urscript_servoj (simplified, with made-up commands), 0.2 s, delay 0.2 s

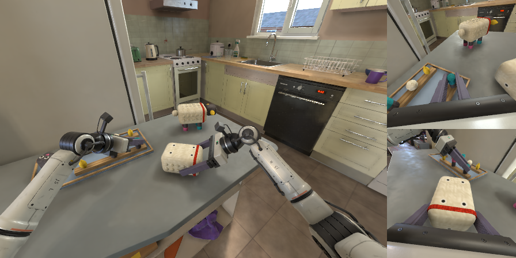R joints 39 24 -23 85 -104 74 -47, 586 -74 28, 28 77 -57, 94 -34 0, 102. L joints 47 21 -30 79 -136 56 -6, 723 121 56, 71 -43 -56, -51 -86 0, 23. Torso joints 373. Base. Camera 158 -17 453, 83 -16 -54, -19 -98 0
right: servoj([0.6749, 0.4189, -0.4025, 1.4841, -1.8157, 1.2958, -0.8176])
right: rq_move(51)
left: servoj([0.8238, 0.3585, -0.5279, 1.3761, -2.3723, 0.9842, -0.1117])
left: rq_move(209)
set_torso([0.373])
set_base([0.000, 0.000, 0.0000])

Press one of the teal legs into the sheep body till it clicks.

right: servoj([0.6724, 0.4185, -0.4022, 1.4840, -1.8164, 1.2934, -0.8206])
right: rq_move(71)
left: servoj([0.8310, 0.3589, -0.5275, 1.3782, -2.3699, 0.9926, -0.1087])
left: rq_move(254)
set_base([0.000, 0.000, 0.0002])
